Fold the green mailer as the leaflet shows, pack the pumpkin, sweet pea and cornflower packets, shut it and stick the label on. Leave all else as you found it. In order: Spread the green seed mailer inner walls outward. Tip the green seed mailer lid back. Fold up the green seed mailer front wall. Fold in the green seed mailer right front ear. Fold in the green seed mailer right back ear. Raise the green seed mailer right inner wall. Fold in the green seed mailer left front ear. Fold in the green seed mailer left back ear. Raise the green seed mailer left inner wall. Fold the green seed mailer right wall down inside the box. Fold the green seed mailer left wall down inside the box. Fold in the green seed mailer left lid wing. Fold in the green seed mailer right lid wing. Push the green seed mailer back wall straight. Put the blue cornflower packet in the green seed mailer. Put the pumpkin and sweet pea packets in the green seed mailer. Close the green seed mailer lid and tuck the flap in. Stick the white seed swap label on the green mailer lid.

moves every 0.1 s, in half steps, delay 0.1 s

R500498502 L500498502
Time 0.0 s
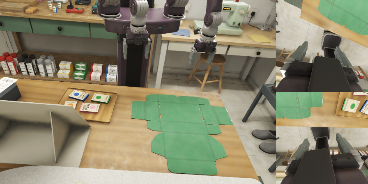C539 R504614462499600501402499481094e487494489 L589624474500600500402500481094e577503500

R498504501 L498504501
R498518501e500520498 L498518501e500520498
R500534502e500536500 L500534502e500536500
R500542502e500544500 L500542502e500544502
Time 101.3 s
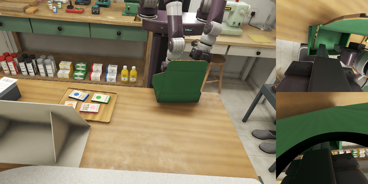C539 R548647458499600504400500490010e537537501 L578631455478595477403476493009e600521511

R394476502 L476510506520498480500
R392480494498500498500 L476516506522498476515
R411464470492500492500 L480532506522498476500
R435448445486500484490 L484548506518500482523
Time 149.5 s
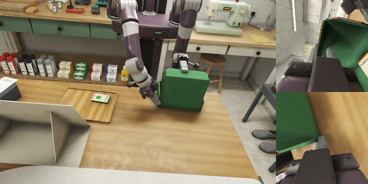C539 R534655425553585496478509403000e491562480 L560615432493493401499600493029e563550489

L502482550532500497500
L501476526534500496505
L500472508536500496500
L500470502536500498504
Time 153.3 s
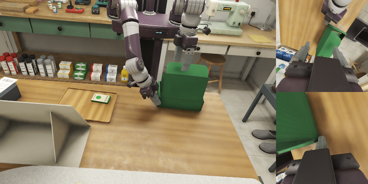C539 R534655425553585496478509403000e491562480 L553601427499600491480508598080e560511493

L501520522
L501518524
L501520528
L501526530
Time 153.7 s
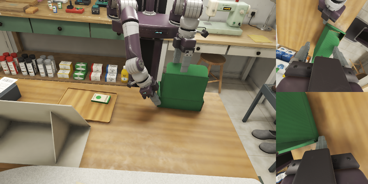C539 R534655425553585496478509403000e491562480 L553606431499600491480509598080e561510494

L501530530
L501534528
L501536524496500500500
L501538522
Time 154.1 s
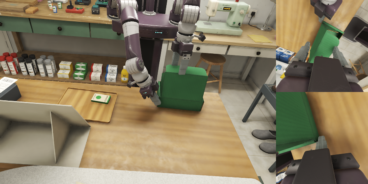C539 R534655425553585496478509403000e491562480 L553613437499600490480509598080e561510496

L499538518494500500500
L499538512494500502500
L500536506494500502500
L500534504492502500500
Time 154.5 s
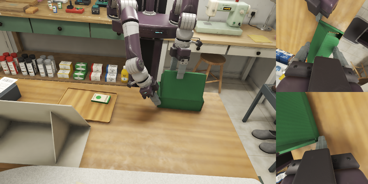C539 R534655425553585496478509403000e491562480 L553621440498599487480512597080e560512495

L495538514490514498500
L489540527488526497489
L487542531488532495500
L489542527490534494484
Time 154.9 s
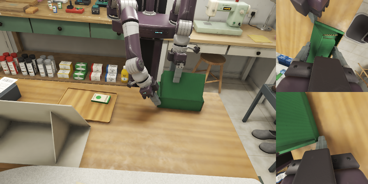C539 R534655425553585496478509403000e491562480 L552630444497598480493520598070e559515494

L493544522496522496500
L497550522
L499546518
L499542518510500500493
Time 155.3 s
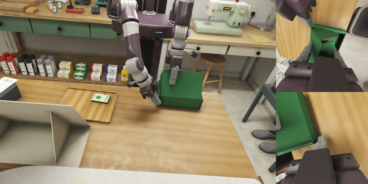C539 R534655425553585496478509403000e491562480 L551636446495596473506528596065e558518493

L501536520510500498500
L501526518506500500500
L501518516508500500500
L501512514512500497490
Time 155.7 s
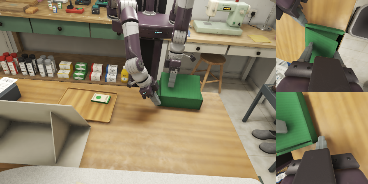C539 R534655425553585496478509403000e491562480 L551642448495596474506527596061e558521490

L501510512510500498497
Le495504478
Le495504476
R500498502 L498508508
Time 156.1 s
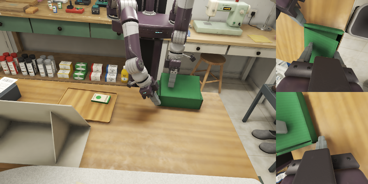C539 R534655425553585496478509403000e491562480 L551642449496597475507525596061e558522490

Le495500476
Le495500476
L500498502500500500508
hold
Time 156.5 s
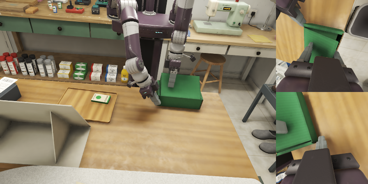C539 R534655425553585496478509403000e491562480 L551642449496597475507525597062e558522490

hold
hold
hold
L498508504506500500500
L498514510512498497510
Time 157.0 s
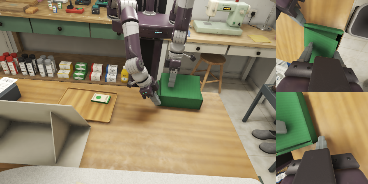C539 R534655425553585496478509403000e491562480 L551642449496597475507525596061e558521491

L499518522520498497503
L499520530526500497513
L501516528528500495500
L501518522530500495500
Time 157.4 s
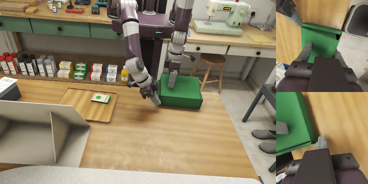C539 R534655425553585496478509403000e491562480 L551643452497599483507517598071e557522489

L500510506522500497500
L500510504516500499500
L500510504
L500508504
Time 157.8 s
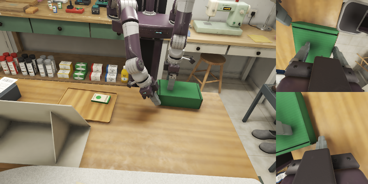C539 R534655425553585496478509403000e491562480 L551646454500600499507501600080e556526485

L500510502
L500512502
hold
hold
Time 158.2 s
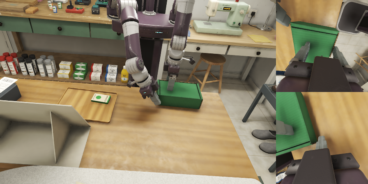C539 R534655425553585496478509403000e491562480 L551646454500600500507500600080e556526485

hold
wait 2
R492494500496502508500 L500504504
R484490499493504516500 L500496504
R480486499493504520500 L500488504
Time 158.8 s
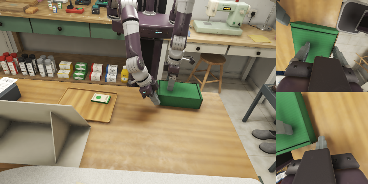C539 R533654425549587494477506403000e491561480 L551646454500600500507500600080e556526485

R478484501493504520500 L500480502500498500497
R470478503493504520500 L500468498
R464474506493504522500 L502462494500496500496
R462470506493504522500 L504458492500494500500
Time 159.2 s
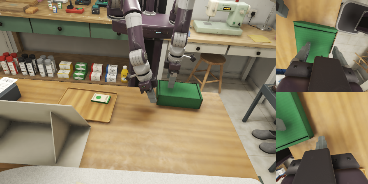C539 R527651424536593488474497404000e493553482 L552641454500600500506500600075e557523487

R462468508495504522500 L506460490500492500493
R458466510495504524500 L507466484498490500500
R454466510495506526500 L511476477498486500494
R455464512497506526500 L513478473500484500500
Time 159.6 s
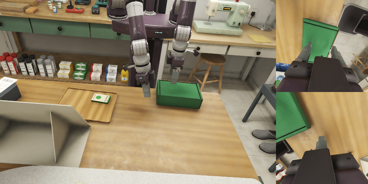C539 R519644426519597482472488405000e493542486 L553634450499600499499501600062e558518490

R451462512497504524500 L513480471500482500486
R433464517497502516500 L518482461498476500500
R411468524496502508510 L524484451498470500486
R397478529494504506507 L526482445496466500500
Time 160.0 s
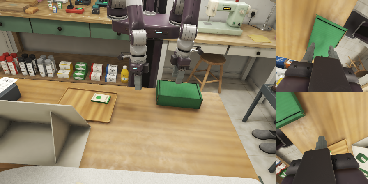C539 R506636429506598479472482406000e491533490 L557630442499600499483501598035e561519488

R393490527492504504508 L526482445496466500486
R391496527490504504500 L527484443496466500500
R391496527490504506504 L527486443498466500488
R391496527488504509500 L528484445496466500500
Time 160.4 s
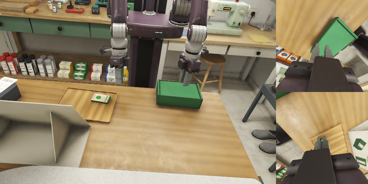C539 R484634434503596472470475408010e480525494 L563627429499600497458502591007e564522484

R391496529486504509500 L526484449496470500493
R389496529486506511500 L520488459498476500500
R389494527487506513505 L515490471498482500500
R387494527487506513500 L507494486498490500500
